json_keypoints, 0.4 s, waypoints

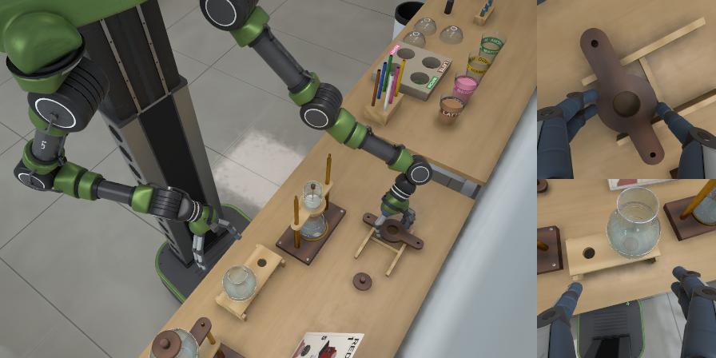R 284 -112 135, 52 -7 -85, 1 -100 8, 124, tips 0 -71 146, 12 70 147, -12 70 147. L 592 350 35, 19 -8 -98, -38 -92 0, 78, tips 0 49 146, 12 -46 146, -12 -46 146. Base. Camera 854 -381 1286, -45 39 -80, 71 70 -6
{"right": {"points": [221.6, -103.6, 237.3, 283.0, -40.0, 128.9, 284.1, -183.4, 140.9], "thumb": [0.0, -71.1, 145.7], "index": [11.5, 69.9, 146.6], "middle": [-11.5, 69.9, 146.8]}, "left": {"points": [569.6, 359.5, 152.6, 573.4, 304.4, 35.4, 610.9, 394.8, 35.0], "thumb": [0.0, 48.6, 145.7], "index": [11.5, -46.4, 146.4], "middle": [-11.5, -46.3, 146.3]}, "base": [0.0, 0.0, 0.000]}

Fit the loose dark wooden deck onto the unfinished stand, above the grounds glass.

{"right": {"points": [221.3, -103.6, 237.6, 282.9, -39.8, 129.2, 284.0, -183.6, 141.3], "thumb": [0.0, -71.5, 145.1], "index": [11.5, 69.6, 146.9], "middle": [-11.5, 69.8, 146.9]}, "left": {"points": [569.1, 358.9, 147.0, 577.3, 311.4, 29.9, 607.6, 386.1, 29.5], "thumb": [0.0, 20.5, 141.5], "index": [11.5, -25.1, 144.3], "middle": [-11.5, -25.4, 144.3]}}
